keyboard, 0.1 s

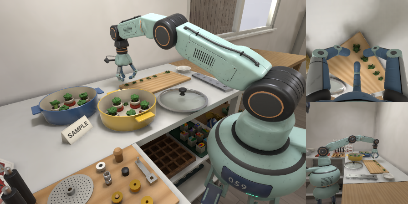R -172 341 900, 0 100 1, 46 -1 89, 35, tips 0 -26 133, 22 13 133, -22 13 132. Base. Camera 395, -2 48 88, 100 4 0

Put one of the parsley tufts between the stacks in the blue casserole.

> f7 s1
